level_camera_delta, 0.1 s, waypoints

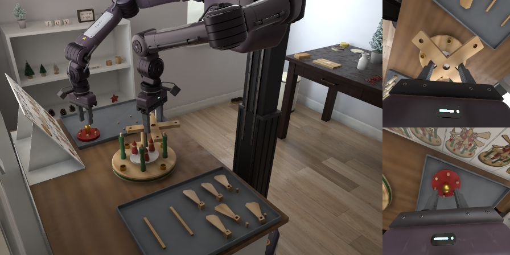R -425 663 1201, 0 100 0, -85 0 53, 40. L -118 554 976, 1 100 0, -50 0 -87, 61. Base. Camera 747, 1 50 87, 100 -2 0

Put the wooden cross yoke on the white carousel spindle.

R500500500 L464486532500517501490 B501500500
